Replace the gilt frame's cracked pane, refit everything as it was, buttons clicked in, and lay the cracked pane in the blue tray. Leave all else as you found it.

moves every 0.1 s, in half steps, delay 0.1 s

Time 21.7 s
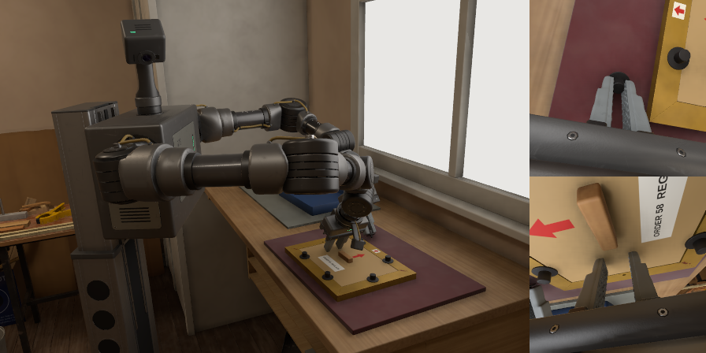C516 R538632517479583551407500462027e517551434 L570634541521583448407500463012e521555625

hold
hold
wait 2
L504506499
hold
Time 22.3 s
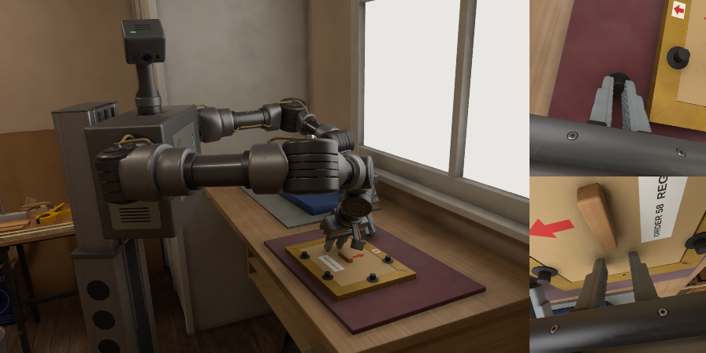C516 R538632517479583551407500462027e517551434 L569634541521583448407500463012e521555625

hold
hold
L504502501500500500514
hold
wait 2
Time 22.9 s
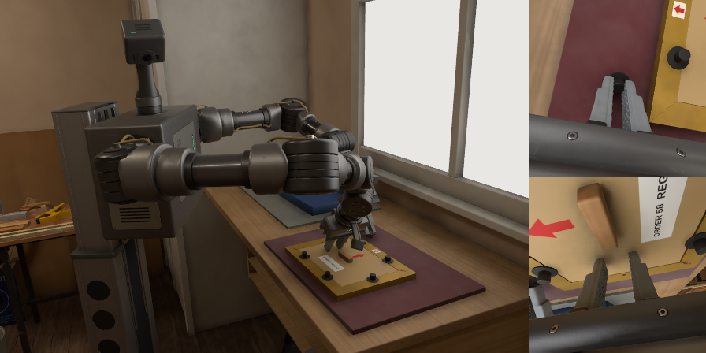C516 R538632517479583551407500462027e517551434 L570634541522583448407501463012e521555625

hold
hold
R497526503 L503500503
R497516503 L502488507
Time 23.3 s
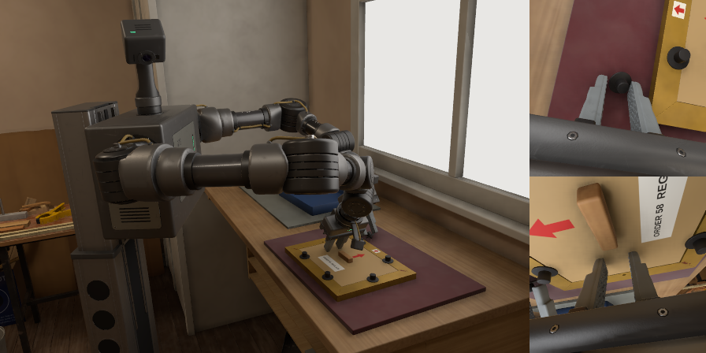C516 R538632517479583551407500462027e517551434 L570634541522583448407501463026e521555625

R497504503 L496472511
R497486503 L487452517502500501500
R496472501 L472446507508500503500
R494466493 L447462481514500507500e506452479
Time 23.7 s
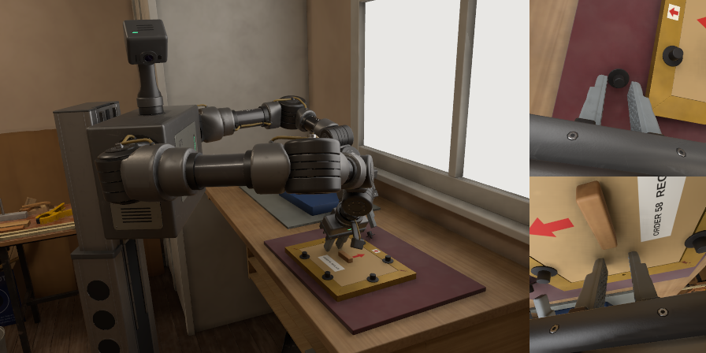C516 R538631518479584551407500462027e517550434 L569630543521583448407500462026e519551628

R484476475 L429484455520500509500e517454447
R471490447 L422498439526500510500e524456422
R460498424 L419502436528500510500e526460401
R453502414 L417502436527500512500e522464393
